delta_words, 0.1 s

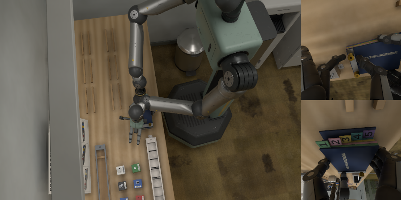R -58 1728 539, 4 89 -45, 99 3 15, 99, tips 0 -60 145, 23 54 146, 0 57 146, -23 56 146. L -80 1701 444, 0 100 -4, 20 4 98, 25, tips 0 22 145, 23 -102 130, 0 -20 147, -23 -103 129. Base. Camera 1758, -1 94 33, 100 1 0

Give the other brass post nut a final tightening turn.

R right 2 down 3 near 1 tipaway 0 close 15t500527501i500490501m500486501r500483501 L down 1 tipaway 0 close 4t500497500i500499499m500503500r500500500 B500500500
